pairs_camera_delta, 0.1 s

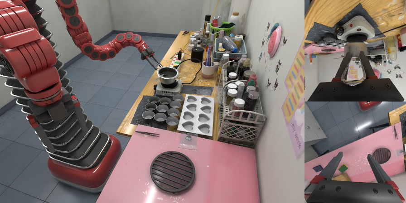R -223 97 503, 4 78 62, 74 -45 51, 80. L 38 -220 1210, 57 78 -26, 78 -42 47, 31. Camera 706, -5 -78 -62

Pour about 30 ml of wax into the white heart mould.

R: position x=+0 y=+0 z=+0 | L: position x=+3 y=+12 z=-19 rotation rx=-2.6 ry=+0.1 rz=-2.4 grip=-31
